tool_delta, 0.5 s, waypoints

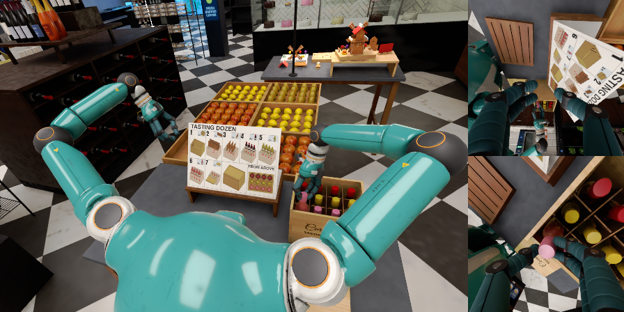R 175 653 579, -21 97 -15, 86 25 44, 18, tips 0 -17 144, 12 19 147, -12 17 147. L -290 476 778, 47 87 -15, 31 0 95, 26, tips 0 22 146, 12 -21 147, -12 -21 147. Base. Camera 902, -7 61 79, 99 11 0

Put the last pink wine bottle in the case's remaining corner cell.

R502514555500501500485t500522489i500476489m500478491 L500500499500500500501t500500500i500500500m500500500 B500500500
